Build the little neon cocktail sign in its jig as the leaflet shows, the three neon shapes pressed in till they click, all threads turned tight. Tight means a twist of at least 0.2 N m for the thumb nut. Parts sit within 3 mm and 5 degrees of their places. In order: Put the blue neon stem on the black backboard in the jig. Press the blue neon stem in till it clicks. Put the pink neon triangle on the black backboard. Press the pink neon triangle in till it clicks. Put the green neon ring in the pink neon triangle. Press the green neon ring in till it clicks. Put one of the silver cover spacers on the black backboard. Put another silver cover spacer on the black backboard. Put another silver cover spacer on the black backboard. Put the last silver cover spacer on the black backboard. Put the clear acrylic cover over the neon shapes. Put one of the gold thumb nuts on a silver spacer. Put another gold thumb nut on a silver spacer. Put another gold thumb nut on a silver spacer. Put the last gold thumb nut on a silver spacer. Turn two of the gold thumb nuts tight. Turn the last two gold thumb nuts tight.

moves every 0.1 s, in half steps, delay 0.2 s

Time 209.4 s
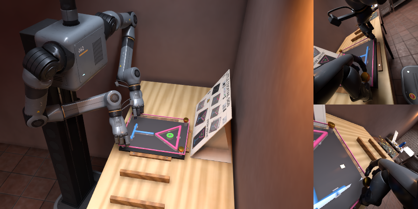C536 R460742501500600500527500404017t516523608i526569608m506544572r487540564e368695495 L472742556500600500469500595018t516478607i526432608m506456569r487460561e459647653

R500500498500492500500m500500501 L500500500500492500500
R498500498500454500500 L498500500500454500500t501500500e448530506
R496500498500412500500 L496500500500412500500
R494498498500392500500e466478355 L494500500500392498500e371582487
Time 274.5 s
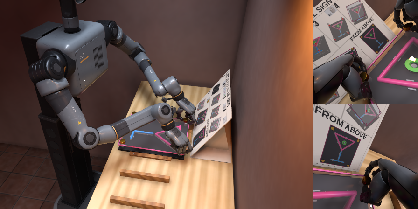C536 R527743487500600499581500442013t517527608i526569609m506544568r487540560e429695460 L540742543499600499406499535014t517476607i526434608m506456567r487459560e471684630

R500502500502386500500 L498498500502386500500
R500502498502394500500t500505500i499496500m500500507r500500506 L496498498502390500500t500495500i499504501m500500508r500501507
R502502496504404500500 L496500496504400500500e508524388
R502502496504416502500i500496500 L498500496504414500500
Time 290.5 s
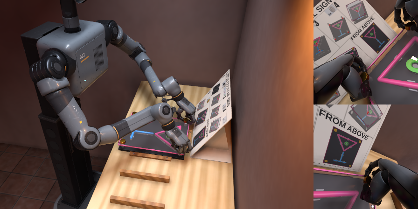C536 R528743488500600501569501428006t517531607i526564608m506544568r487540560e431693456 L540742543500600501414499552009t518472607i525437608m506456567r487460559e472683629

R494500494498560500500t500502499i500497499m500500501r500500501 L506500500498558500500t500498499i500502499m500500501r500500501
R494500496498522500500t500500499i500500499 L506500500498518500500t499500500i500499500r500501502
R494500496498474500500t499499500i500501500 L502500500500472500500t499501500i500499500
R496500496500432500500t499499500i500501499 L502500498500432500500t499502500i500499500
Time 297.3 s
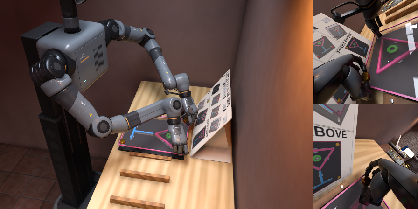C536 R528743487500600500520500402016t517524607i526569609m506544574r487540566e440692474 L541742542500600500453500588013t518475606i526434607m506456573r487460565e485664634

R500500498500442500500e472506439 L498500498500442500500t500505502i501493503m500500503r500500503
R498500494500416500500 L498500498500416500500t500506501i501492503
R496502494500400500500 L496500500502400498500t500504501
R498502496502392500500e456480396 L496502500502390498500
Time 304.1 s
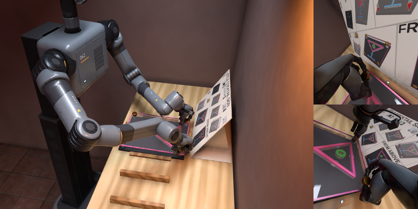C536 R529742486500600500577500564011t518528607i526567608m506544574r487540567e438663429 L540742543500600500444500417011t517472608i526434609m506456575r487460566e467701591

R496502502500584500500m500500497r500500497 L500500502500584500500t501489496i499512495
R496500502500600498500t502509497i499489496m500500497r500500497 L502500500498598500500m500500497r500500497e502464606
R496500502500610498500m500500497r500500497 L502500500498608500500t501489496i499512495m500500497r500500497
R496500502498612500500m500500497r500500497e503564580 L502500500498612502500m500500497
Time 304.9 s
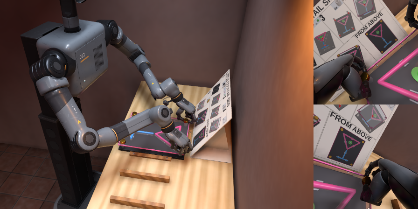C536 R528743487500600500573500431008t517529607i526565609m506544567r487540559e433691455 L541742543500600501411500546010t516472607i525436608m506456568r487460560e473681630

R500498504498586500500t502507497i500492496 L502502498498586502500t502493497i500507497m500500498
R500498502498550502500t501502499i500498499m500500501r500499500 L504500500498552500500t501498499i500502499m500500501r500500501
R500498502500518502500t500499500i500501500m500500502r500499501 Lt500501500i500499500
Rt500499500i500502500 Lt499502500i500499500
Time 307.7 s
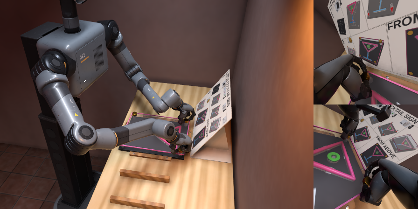C536 R528742487500600500592500539009t518528607i526565608m506544573r487540565e434669430 L540742543500600500421500438011t518473607i526436609m506456573r487459564e468700599

R500500496500614500500i499491497m500500497r500500497e501568576 L504500500498612502500t500496499i500505499m500500497r500500497
R500500496500616500500m500500497r500500497 L504500500498612500500t500495498i500506498m500500497r500500497e522426597
R500500498498616500500m500500497r500500497 L504502500498612500500t500494498m500500497
R498500498498612500500m500500497e542526604 L504502498498610502500i499507497m500500497r500499497
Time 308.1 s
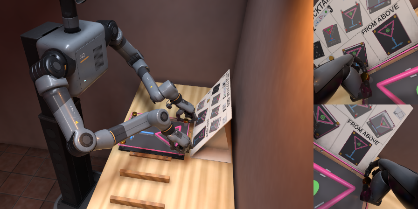C536 R528742487500600501593501462009t517529607i526565609m506544569r487540561e430685442 L540742543500600501401500512010t518473607i525436608m506456569r487459561e469691621

R498500498498604500500 L504502498498602502500m500500497
R498500500498594500500t501505498i500493497m500500498r500501499 L506502500498592500500t500495498i499505498
R496500500498562500500t500502499i500497499m500500501 L506500502498558500500t500498499i500502499m500500501r500500501
R496500500500522500500t500499500i500501500r500500501 L506500502498518500500t500501500i500499500r500501502
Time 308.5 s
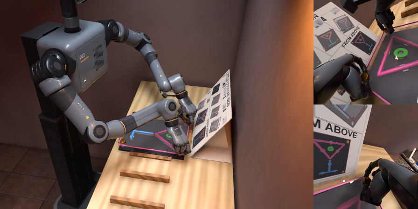C536 R528743487500600501539500408009t517529607i526564609m506544566r487540558e438691463 L541742542500600501438499579010t518473607i525437608m506456565r487459558e479671634

R496500498500474502500 L502502500500470502500
R496500496500434502500t500498500i500502500e469502429 L500500498502432502500t499503500i500498500
R498502496500412500500t500497500i500503500 L498500498502410500500t499503500i500497500
R498502496502398500500t500496500i501504500 L500500498500396498500t500504500i500496500
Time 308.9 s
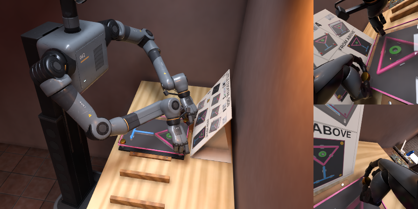C536 R528742487500600500537500407011t517528607i526566609m506544567r487540559e440692469 L541742543499600500440499580012t518474607i526436608m506456566r487459559e483666635

R500502496502390500500e458470396 L500500500500388498500t500502500e452596438
R500502498502388500500t500499500i500503500 L498500500502386498500i500497500m500500501
R502502500502388500500i500502501e482442411 L498500500504384498500t500499500m500500503r500500502
R502504500502388500500i500502501 L498500502504384498500i500499501m500500505r500500505
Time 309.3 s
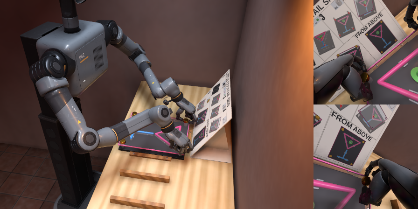C536 R528742486500600499591500458016t517524607i526569609m506544567r487540559e432689449 L540742543499600499401499517017t517478607i526432608m506456566r487459559e471685627

R502504496502394500500t500505500i500496500m500500508r500500507 L498498500502392498500t500496500i500504501m500500507r500500507e500544388
R502504496504410502500 L498498498502408500500t500495501
R502504498502420502500r500500506 L498500498502418500500i500505500
R502502498502442500500i500501501 L498500500502438500500t500497500i500504500
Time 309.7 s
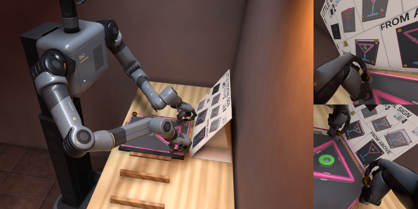C536 R528742486500600499593500536013t517526607i526568608m506544571r487540563e431674432 L540742543500600499420500441015t517475607i526432609m506456573r487460565e468698606

R500502498502472500500t500498501i500501501 L498500500502468500500t500501499i500501499
R498502498500508502500t500499500i500498500m500500499 L498500500502508500500t501498498i500504498m500500498r500500498
R498502500500544502500t500502499i500494498m500500497r500500497 L500500500502544500500t501495498i500506497m500500497r500500497e504492550
R498502500500568502500t500505498i499492497 L502500500500566500500t501494498i500507497
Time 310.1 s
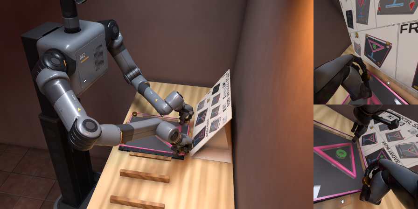C536 R529742486501600500576500564011t518528607i526568609m506544575r487540567e439662429 L540742543500600499444500417012t517474608i526435609m506456574r487459567e468701592

R500502500500584500500m500500497r500500497 L502500500498582500500t500493498i499509497m500500497r500500497
R500502498498600498500t501506498i499492497m500500497r500500497 L502500498498598502500m500500497r500500497
R500500496498610498500m500500497r500500497e484578565 L502500498500608500500t500492498m500500497e508448612
R500500496500616500500m500500497r500500497 L504500498498612500500t501492497m500500497r500500497
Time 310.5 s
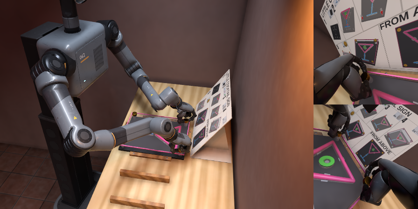C536 R528743487499600500598501519009t517529607i526565608m506544571r487540563e432674432 L540742543500600500410500456010t517473607i525436608m506456571r487459563e468698605

R500500494500616500500m500500497r500500497e523550589 L504502498498614502500m500500497
R500500496498614500500m500500497 L504502498498612502500
R500500494498610500500m500500497r500501498 L504502498498608502500m500500497r500499497
R498500494498604500500m500500497r500501498e544512598 L502502496498602502500
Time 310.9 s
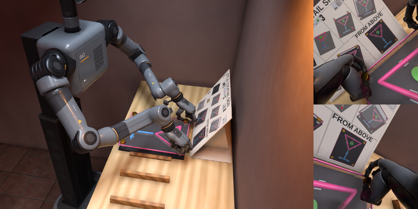C536 R528743488500600501580501440008t517530607i526565608m506544568r487540560e432688448 L541742543500600501407500537010t518473607i525437608m506456567r487459560e471685627

R496500496498590500500t501504499i499494498 L504502498498586500500t500494498i500505498r500500499
R494500494498554502500t500501500i500499500m500500501r500499501 L504502500498550500500t499498499i500502499m500500501r500501501e544438502
R492500494498522502500t500499500i500501500m500500502 L506500502500518500500t498500500i500499500m500500502r500501502
Rt500498500i500502500 Lt497502500i500498500
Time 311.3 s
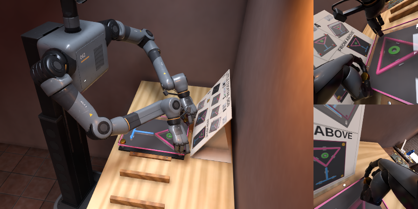C536 R529743488501600501525500403007t517531607i526565609m506544564r487541557e441691468 L541742542500600500450500587010t521473607i525437608m506456564r487459557e483666635

Rt499498501i500503500 Lt498503500i500498500
Rt499497501i500503500 Lt498503500i500497500
Lt499503500i500497500
R502500502t500497500 L502500502t499503500
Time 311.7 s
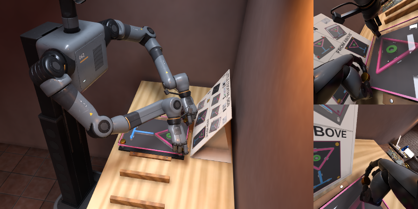C536 R527743487500600500520500402011t517528608i526567609m506544566r487540559e442691471 L541742542500600500453500588014t519476607i526435608m506456566r487460559e486662634

Li500498500
Rt501499499 Lt500501500
Rm500500503r500500503 Lt500499500
R500500500500490500500t500499500m500500505r500500505 L498500500500492500500
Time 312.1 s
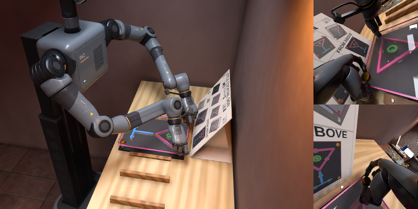C536 R528743487500600500520500402015t517524608i526569609m506544566r487540559e442691471 L542742542500600500453500588018t518479607i526432608m506456566r487460559e486662634

R500500498500458500500m500500506r500500505 L498502500500460500500
R498500496500428500500m500500505r500500504e465502421 L496502500500428500500t500499500m500500502r500500502
R496500494502412500500 L494500500500410500500i500499501
R496502494502414500500r500500502 L496500500500412498500
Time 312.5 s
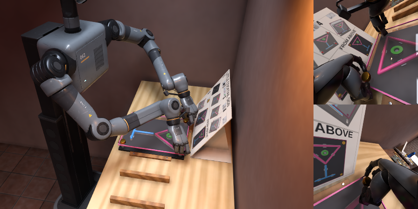C536 R528743487500600500540500408016t517524607i526569609m506544572r487540564e440691468 L542742543500600500437500578017t518477607i526432608m506456566r487460559e483666635

R498502498502444500500m500500501 L500500502502442498500
L502500502502478498500m500500502r500500501
Lm500501503r500500503
R502500502500500500500t501503500i500498500 Lt500497500i500503500m500500506r500500506
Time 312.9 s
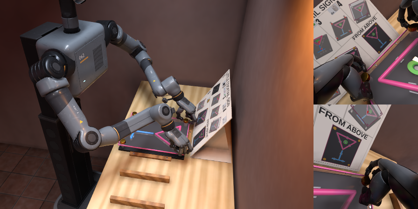C536 R527743486500600500579500438016t517523607i526569609m506544574r487540566e433690452 L541742543500600500407500538017t518477607i526431609m506456568r487460561e473681630

R500500500t501505500i500496500 Lt500495500i500505500m500500505
Ri499495500 Lr500500503
Rt500503500i500496500 Li500505500
Ri500501500 Lt500502500i500501500
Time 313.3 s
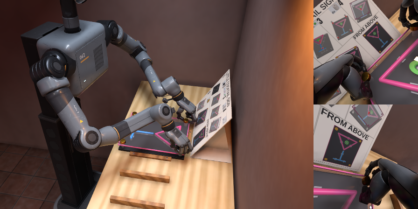C536 R528743487500600500579500438012t518527607i526567609m506544574r487540566e433690451 L541742543500600500407500538013t517474607i526434609m506456574r487460567e472682630

Rt500504498i499493497m500500499r500500499 Lt501494498i500507497m500500499r500500498
Rt502513494i499486493m500500497r500500497 Lt502485494i499514492m500500497r500500497
Rt503519491i499480489 Lt502484494i499514492
R498500500500502500500m500500497r500500497 L498500500500502500500t501490496i499510495m500500497r500500497
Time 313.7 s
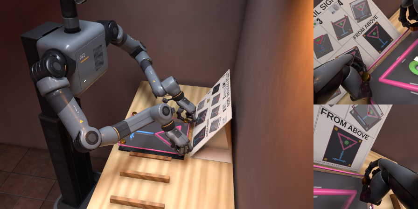C536 R528743487500600500579500438009t517529607i526565608m506544574r487540566e433690451 L541742543500600500407500538010t517473607i525437609m506456574r487460566e472682630

R498500502500516500500t503519491i498479489m500500497r500500497 L500500500500516500500t501492497i499509496m500500497r500500497
R498500502500530500500m500500497 L500500500500530500500t501491496i499510495m500500497r500500497
R498500500500536500500t504519491i498479488m500500497r500500497e515504531 L500500500500536500500t501488495i499511494m500500497r500500497
R498500500500538500500m500500497r500500497 L500500498500538502500t501486495i499513493m500500497r500500497
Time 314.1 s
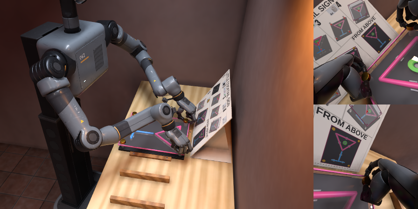C536 R528743487500600500572500430008t515529607i526565609m506544569r487540561e434691454 L541742543501600500412500548010t518473607i525437608m506456570r487460562e474679632

R496500500500540500500 L500500498500538502500t501485494i499515492m500500497
R496500498500540502500m500500497r500501498 L498500498500538500500t501483492i499517490m500500497r500499497
R496500498500540502500 L498500498500538500500t501482492m500500497
R494500498500540500500 L498500498500538502500
